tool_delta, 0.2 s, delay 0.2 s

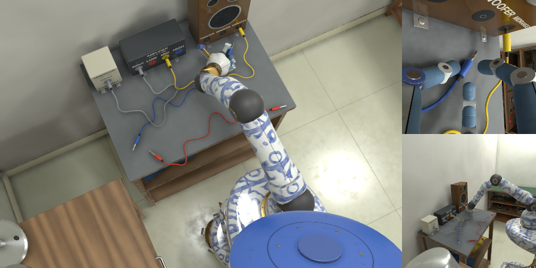R 107 1535 783, 35 58 74, 91 -41 -10, 27, tips 0 -21 146, 19 10 146, -19 11 147. Base. Camera 1570, 0 96 29, 100 0 0

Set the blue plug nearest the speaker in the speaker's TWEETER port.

R498503516500502499500i500500500m500500500 B500500500
